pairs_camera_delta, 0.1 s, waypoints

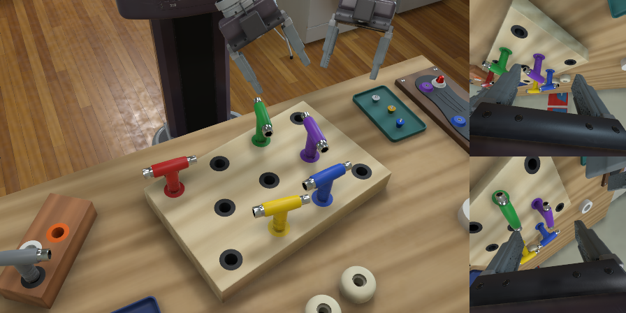R 77 -144 764, 52 76 38, 85 -49 -18, 80. L 210 -164 825, -23 94 24, 92 29 -27, 80. Camera 690, -1 -65 -76

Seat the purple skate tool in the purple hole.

R: position x=-2 y=-3 z=+0 rotation rx=-0.1 ry=+0.3 rz=+0.4 | L: position x=+0 y=-3 z=-1 rotation rx=+0.5 ry=-0.1 rz=+0.0
